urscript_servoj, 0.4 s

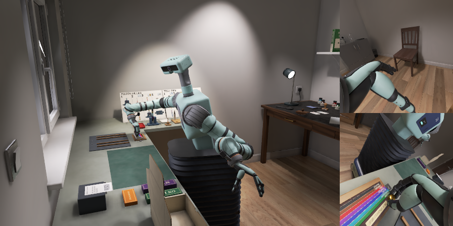R joints 32 76 -22 95 149 -110 -60, 409 -368 43, -1 0 -100, -41 91 0, 12, tips 13 25 104, 20 49 105, 5 49 105. L joints -40 7 77 138 55 -118 147, -48 628 116, 23 52 -82, 91 -42 -2, 81, tips 13 10 103, 18 -89 104, 3 -90 105. Torso joints 170. Base. Camera 316 1463 649, -9 -97 -24, -100 9 -2
servoj([0.5505, 1.3307, -0.3924, 1.6571, 2.6075, -1.9234, -1.0476]) # right
rq_move(218) # right
set_thumb([0.013, 0.025, 0.104]) # right
set_index([0.020, 0.049, 0.105]) # right
set_middle([0.005, 0.049, 0.105]) # right
servoj([-0.7015, 0.1206, 1.3374, 2.4087, 0.9549, -2.0559, 2.5650]) # left
rq_move(0) # left
set_thumb([0.013, 0.010, 0.103]) # left
set_index([0.018, -0.089, 0.104]) # left
set_middle([0.003, -0.090, 0.105]) # left
set_torso([0.170])
set_base([0.000, 0.000, 0.0000])

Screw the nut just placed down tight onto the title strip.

servoj([0.2415, 1.4261, -0.1758, 1.8227, 2.3798, -1.3964, -0.8323]) # right
rq_move(255) # right
set_thumb([0.014, 0.034, 0.102]) # right
set_index([0.019, 0.047, 0.105]) # right
set_middle([0.005, 0.045, 0.104]) # right
servoj([-0.7020, 0.1203, 1.3379, 2.4079, 0.9549, -2.0541, 2.5638]) # left
set_middle([0.003, -0.089, 0.105]) # left
set_base([0.000, 0.000, -0.0002])
